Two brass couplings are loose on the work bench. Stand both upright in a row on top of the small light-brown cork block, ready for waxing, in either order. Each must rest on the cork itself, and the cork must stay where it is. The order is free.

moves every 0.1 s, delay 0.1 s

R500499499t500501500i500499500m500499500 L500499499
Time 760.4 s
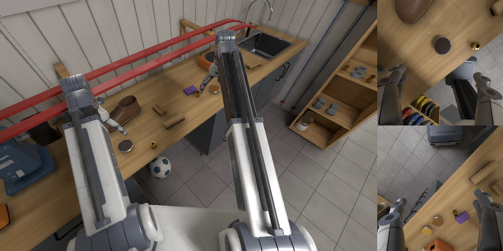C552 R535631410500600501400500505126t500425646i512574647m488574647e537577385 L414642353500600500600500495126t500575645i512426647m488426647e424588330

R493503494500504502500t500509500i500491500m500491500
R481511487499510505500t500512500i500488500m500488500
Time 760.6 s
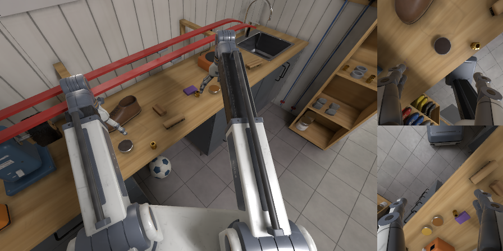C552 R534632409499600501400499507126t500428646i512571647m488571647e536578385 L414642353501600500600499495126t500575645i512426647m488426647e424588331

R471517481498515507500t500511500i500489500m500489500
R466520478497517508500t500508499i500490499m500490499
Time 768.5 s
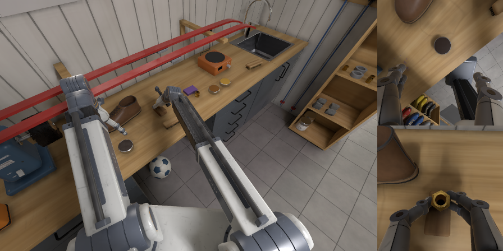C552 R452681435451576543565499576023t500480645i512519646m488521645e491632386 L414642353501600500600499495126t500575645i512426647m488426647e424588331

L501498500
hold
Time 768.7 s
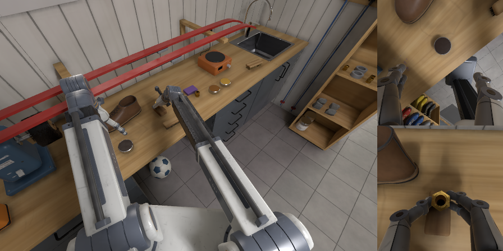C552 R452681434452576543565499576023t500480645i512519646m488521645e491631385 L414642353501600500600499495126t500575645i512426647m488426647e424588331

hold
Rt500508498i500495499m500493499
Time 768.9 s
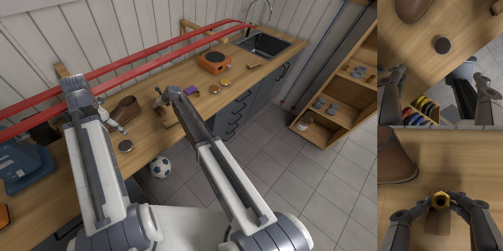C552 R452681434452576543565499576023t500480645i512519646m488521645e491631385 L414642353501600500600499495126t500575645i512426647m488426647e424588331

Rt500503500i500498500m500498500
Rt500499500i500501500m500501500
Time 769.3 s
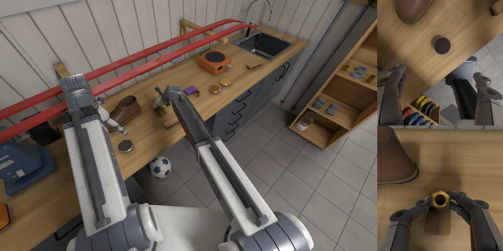C552 R452681434452576542565499576026t500478646i512520646m488521645e491632385 L414642353501600500600499495126t500575645i512426647m488426647e424588331

Rt500496500i500505500m500505501
Rt500487500i500513500m500516501
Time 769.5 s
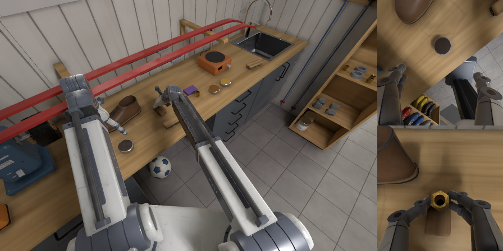C552 R452681434451576542565499576029t500476645i512523646m488522645e491632385 L414642353501600500600499495126t500575645i512426647m488426647e424588331

Ri500512501m500520502
Rt500491500m500522502
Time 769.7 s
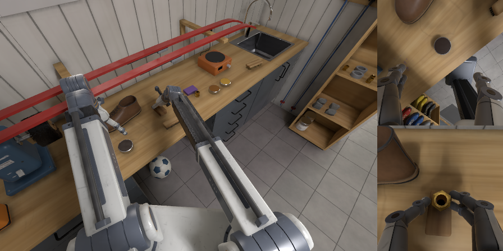C552 R452681434452576542565499576046t500467645i512531646m488531645e491632385 L414642353501600500600499495126t500575645i512426647m488426647e424588331

Rm500517501
Rm500499500
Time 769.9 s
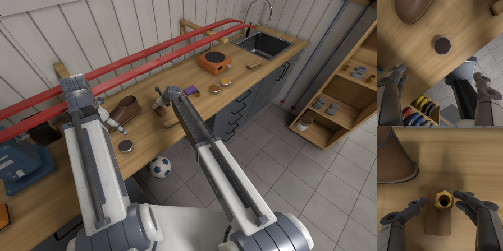C552 R452682434452577542565500576057t500465645i512534647m488543647e491632385 L414642353501600500600499495126t500575645i512426647m488426647e424588331

Rm500493500
R500497499m500491500
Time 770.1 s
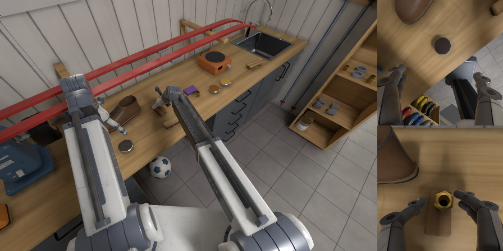C552 R452682434451577542565500576056t500464645i512534647m488540647e491632385 L414642353501600500600499495126t500575645i512426647m488426647e424588331

R500495499
R501492499
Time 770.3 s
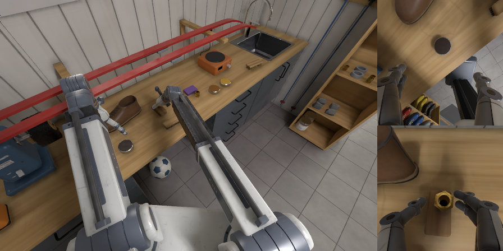C552 R452681434451577542565500576054t500464645i512534647m488536647e491632385 L414642353501600500600499495126t500575645i512426647m488426647e424588331

R501482499
R504473501
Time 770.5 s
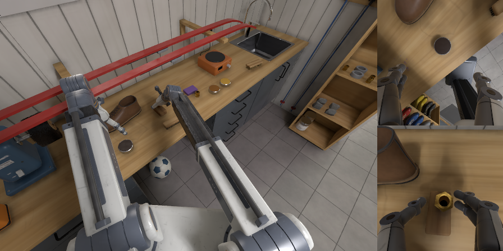C552 R452678434451577542565500576054t500464645i512534647m488536647e491629385 L414642353501600500600499495126t500575645i512426647m488426647e424588331

R517472507501504501500
R533478514503508501500
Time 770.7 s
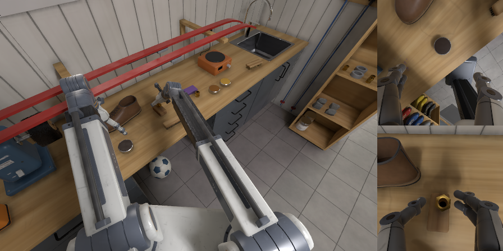C552 R454672435452576543566500575054t500464645i512534647m488535647e493625386 L414642353501600500600499495126t500575645i512426647m488426647e424588331

R545488520504511502500
R549496523504511503500
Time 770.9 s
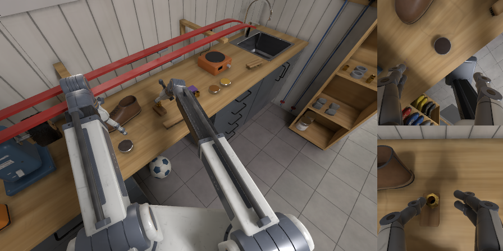C552 R463670439454574549572498570054t500464645i512534647m488535647e499623386 L414642353501600500600499495126t500575645i512426647m488426647e424588331

R552501524505512503500
R552502523505512503500
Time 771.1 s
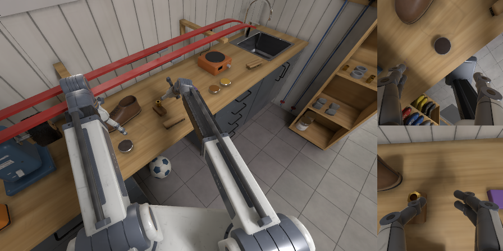C552 R473670445457572554577498564054t500464645i512534647m488535647e507625388 L414642353501600500600499495126t500575645i512426647m488426647e424588331

R552502523505512503500
R551501523505512503500
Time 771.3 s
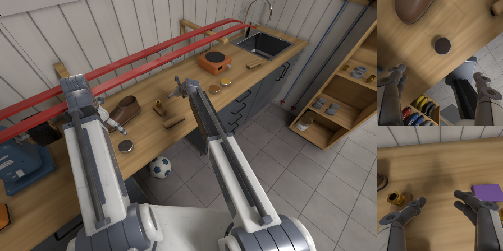C552 R484671450460569560582498557054t500464645i512534647m488535647e514627389 L414642353501600500600499495126t500575645i512426647m488426647e424588330

R551501523505511503500
R551501523505511503500
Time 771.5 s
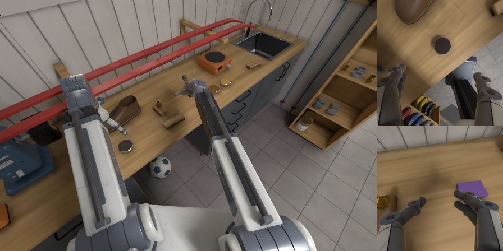C552 R494671455463566566587498550054t500464645i512534647m488535647e521628390 L414642353501600500600499495126t500575645i512426647m488426647e424588331

R550502522505511504500
R546502521505510504500
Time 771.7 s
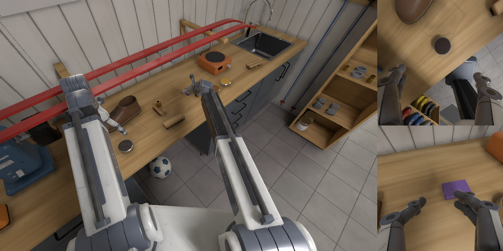C552 R505672460467563570590499543054t500464645i512534647m488535647e528631392 L414642353501600500600499495126t500575645i512426647m488426647e424588331

R537506516505509503500
R527510512504507502500
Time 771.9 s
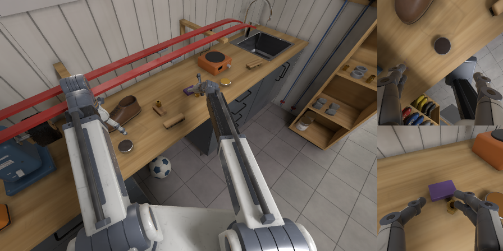C552 R513673464470560574593500538054t500464645i512534647m488535647e534633394 L414642353501600500600499495126t500575645i512426647m488426647e424588331

R514509505503504501500
R505504502
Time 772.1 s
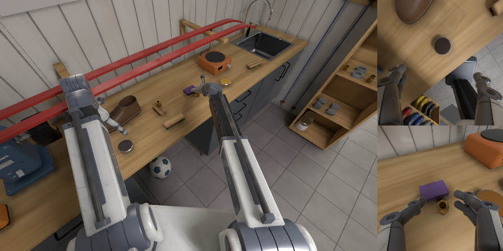C552 R517675466472558576594500534054t500464645i512534647m488535647e536636394 L414642353501600500600499495126t500575645i512426647m488426647e424588331

R500500499
hold
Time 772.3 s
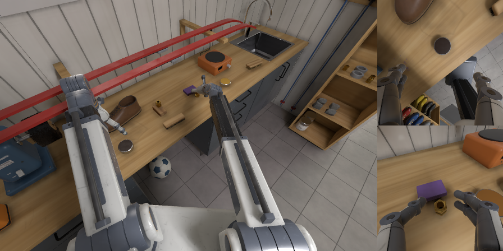C552 R517676466472558577594500534054t500464645i512534647m488535647e536637394 L414642353501600500600499495126t500575645i512426647m488426647e424588330

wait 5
R500498499
hold
hold
R499507499500501501500t500505500i500495500m500495500
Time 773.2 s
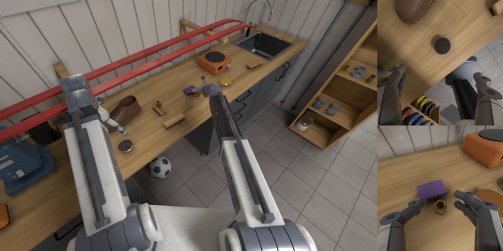C552 R516675466472558577594500534054t500464645i512534647m488535647e535637394 L414642353501600500600499495126t500575645i512426647m488426647e424588330

R498515500
R499520500500502500500t500505500i500495500m500495500
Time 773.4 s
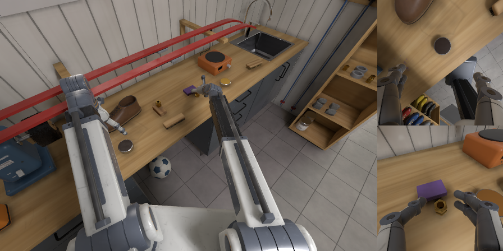C552 R516678466472558577594501534050t500466645i512533647m488533647e535640394 L414642353501600500600499495126t500575645i512426647m488426647e424588330

R500519500t500505500i500495500m500495500
R500515499t500505500i500494500m500495500
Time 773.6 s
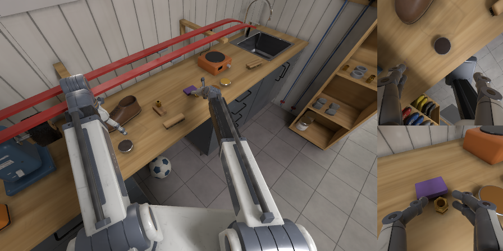C552 R516682466473558577595501533044t500469645i512530647m488531647e534643394 L414642353501600500600499495126t500575645i512426647m488426647e424588331

R500512499t500505500i500494500m500495500
R500506499t500505500i500494500m500495500
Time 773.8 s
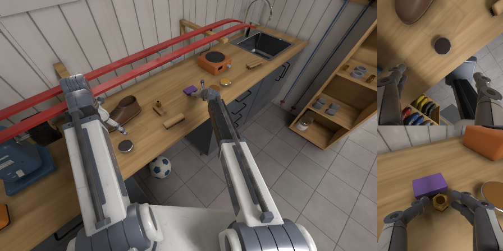C552 R516685466473558577595501532038t500472645i512526647m488528647e534646394 L414642353501600500600499495126t500575645i512426647m488426647e424588331

Rt500505500i500494500m500495500
Rt500505500i500494500m500495500
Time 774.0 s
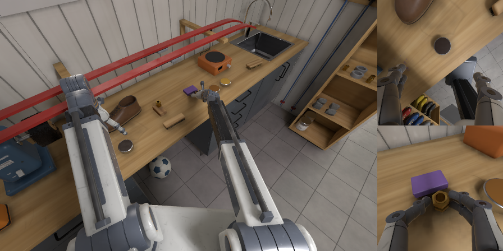C552 R516686466473558577595500532032t500475645i512523647m488525647e534646395 L414642353501600500600499495126t500575645i512426647m488426647e424588330

Rt500505500i500494500m500495500
Rt500501500i500499500m500499500
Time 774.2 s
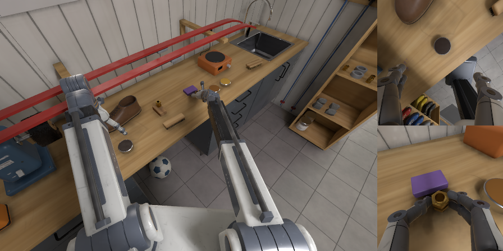C552 R516686466473558577595501532027t500477646i512520647m488522647e534646394 L414642353501600500600499495126t500575645i512426647m488426647e424588330

Rt500504498i500496498m500497499
Rt500509497i500493497m500494498
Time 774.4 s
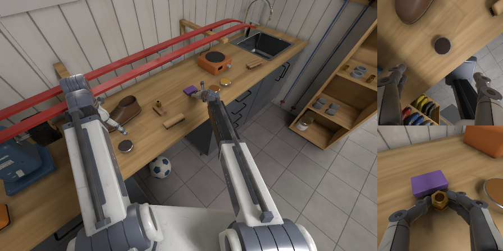C552 R516686466473558577595501532027t500477646i512520647m488522647e534646395 L414642353501600500600499495126t500575645i512426647m488426647e424588331

Rt500512496i500491497m500492497
R501496499
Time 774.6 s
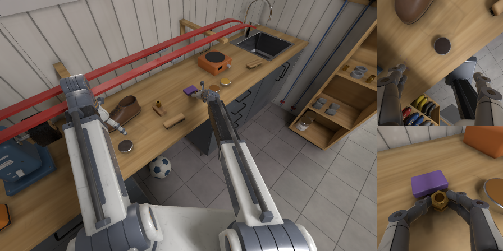C552 R516686466473558577595501532025t500478645i512520647m488522646e534646395 L414642353501600500600499495126t500575645i512426647m488426647e424588330

R500482498m500492498
R497467497501499500500i500491497
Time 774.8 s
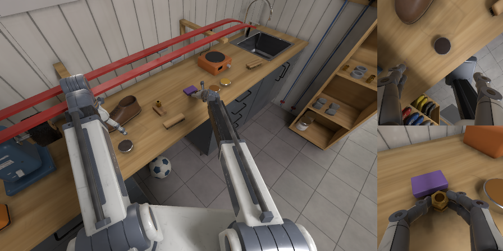C552 R516684466473558577595501532025t500478645i512519647m488521646e534644394 L414642353501600500600499495126t500575645i512426647m488426647e424588330

R486459489501497500500
R475463481500495500500
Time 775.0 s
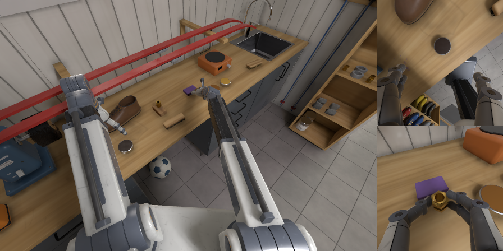C552 R514676465472557577594500534025t500478645i512519647m488521646e533638393 L414642353501600500600499495126t500575645i512426647m488426647e424588330

R464476472500494500500
R457489469500494500500
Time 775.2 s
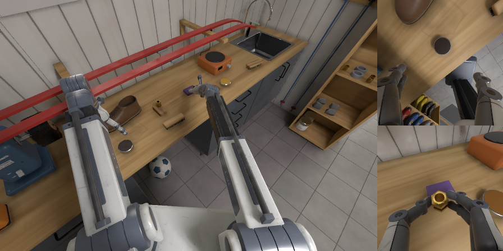C552 R507671459469557576593500538025t500478645i512519646m488521646e529633388 L414642353501600500600499495126t500575645i512426647m488426647e424588331

R454497466500494500500
R454498466500494500500
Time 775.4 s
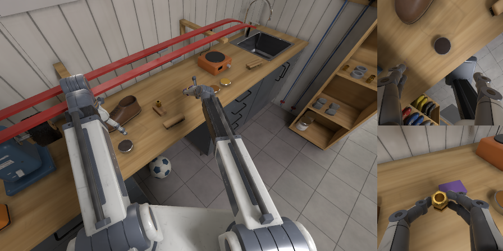C552 R497670453466557575591500541025t500478645i512519646m488521646e522632383 L414642353501600500600499495126t500575645i512426647m488426647e424588331

R454498465500494500500
R454498466500494500500
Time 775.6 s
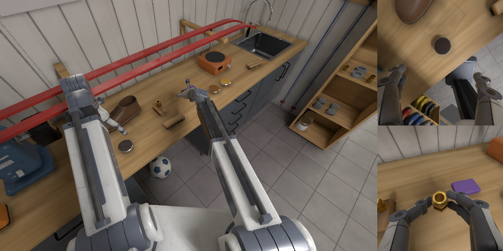C552 R488670446463557573589500545025t500478645i512519646m488521646e516632377 L414642353501600500600499495126t500575645i512426647m488426647e424588331

R454498466500493500500
R455498467500493500500
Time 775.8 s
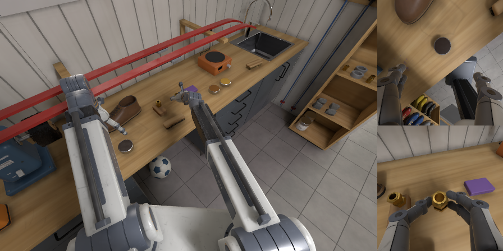C552 R478670439460557571587500549025t500478645i512519646m488521646e510632371 L414642353501600500600499495126t500575645i512426647m488426647e424588331

R458499468500494500500
R462501471500495501500
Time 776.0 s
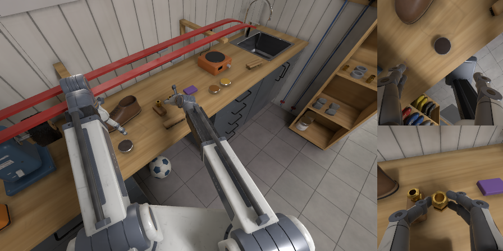C552 R469670432457557570585500553025t500478645i512519646m488521646e504632366 L414642353501600500600499495126t500575645i512426647m488426647e424588331

R470505477500496501500
R478507484500497500500
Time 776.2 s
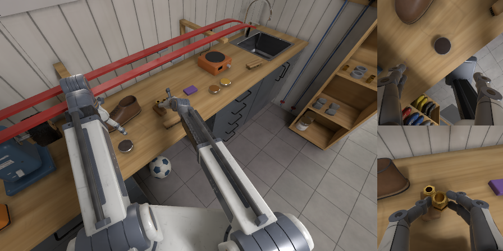C552 R462671427455557568583500555025t500478645i512519646m488521646e500633363 L414642353501600500600499495126t500575645i512426647m488426647e424588331

R488506491500498500500
R496503496
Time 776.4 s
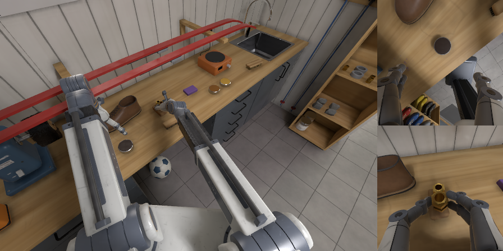C552 R459673425454557568583500556025t500478645i512519646m488521646e498634361 L414642353501600500600499495126t500575645i512426647m488426647e424588331

hold
R501499499500499500500
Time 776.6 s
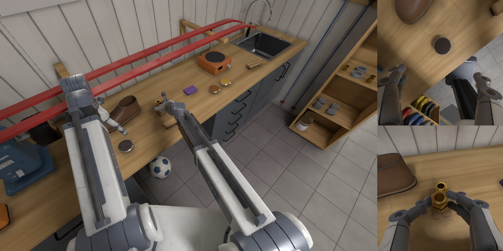C552 R459674425453557568582500557025t500478645i512519646m488521646e498635361 L414642353501600500600499495126t500575645i512426647m488426647e424588331

hold
hold
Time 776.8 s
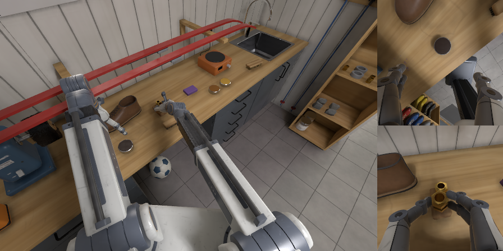C552 R459674425453557567582500557025t500478645i512519646m488521646e498635361 L414642353501600500600499495126t500575645i512426647m488426647e424588331

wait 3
R502499499
hold
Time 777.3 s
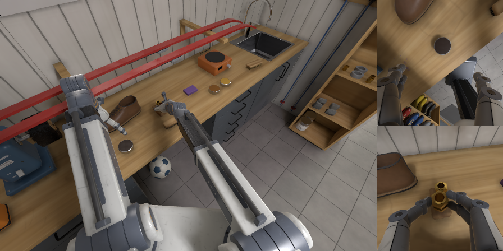C552 R459674425453557567582500557025t500478645i512519646m488521646e498635361 L414642353501600500600499495126t500575645i512426647m488426647e424588331

hold
hold
R500504500
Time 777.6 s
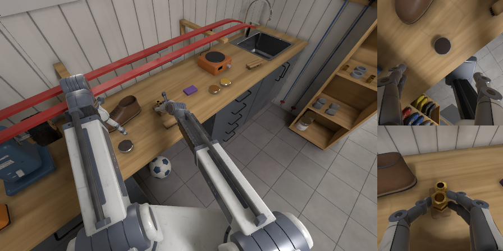C552 R460674425453557567582500557025t500478645i512519646m488521646e498635361 L414642353501600500600499495126t500575645i512426647m488426647e424588331

R499510500
R500511500
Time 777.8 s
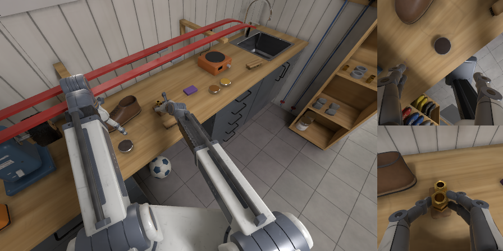C552 R459676425453557567582500557025t500478645i512519646m488521646e498637362 L414642353501600500600499495126t500575645i512426647m488426647e424588331

R500508499
hold
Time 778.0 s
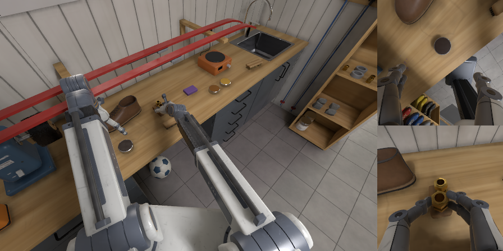C552 R459678425453557567582500557025t500478645i512519646m488521646e498638362 L414642353501600500600499495126t500575645i512426647m488426647e424588331

hold
hold
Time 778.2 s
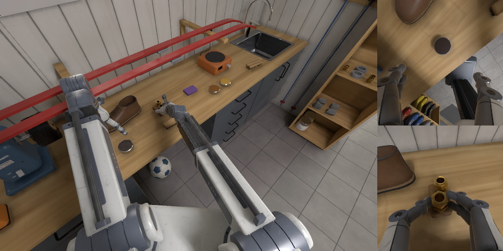C552 R459679425453557567582500557025t500478645i512519646m488521646e498639362 L414642353501600500600499495126t500575645i512426647m488426647e424588331

R501499500t500506498i500496499m500496499
R501500500t500501500i500499500m500499500
Rt500498500i500502500m500502500
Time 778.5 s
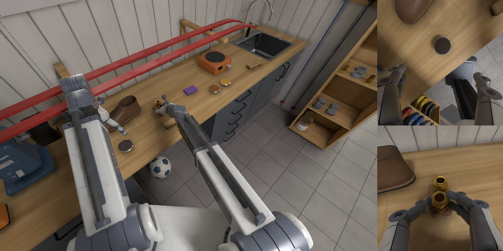C552 R459679425453557567582500557026t500478645i512520647m488521646e498639362 L414642353501600500600499495126t500575645i512426647m488426647e424588331

Rt500497500i500503500m500503500
R500499499t500496500i500504500m500504500
